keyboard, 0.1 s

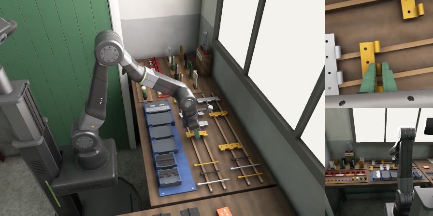R 151 848 816, 29 96 2, 8 0 -100, 11. Base. Camera 881, -1 64 77, 100 2 0

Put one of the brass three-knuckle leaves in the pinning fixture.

> a12 r11 s5 x11
